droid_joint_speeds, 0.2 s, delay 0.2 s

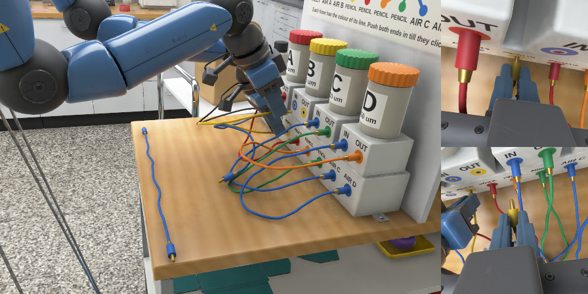R joints -19 11 98 -3 -77 21, 596 -56 151, 53 12 -84, -1 -99 -14, 11. L joints -17 22 66 -6 -57 20, 658 59 51, 51 -6 -86, 0 -100 7, 11. Torso joints 831. Base. Camera 286 -693 415, 26 85 -46, 96 -27 5

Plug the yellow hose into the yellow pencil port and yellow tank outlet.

[0.00, 0.01, -0.02, 0.00, 0.01, 0.00, 1.00, 0.01, 0.07, -0.10, 0.00, 0.04, 0.00, 1.00, 0.000, 0.000, 0.000, 0.00]
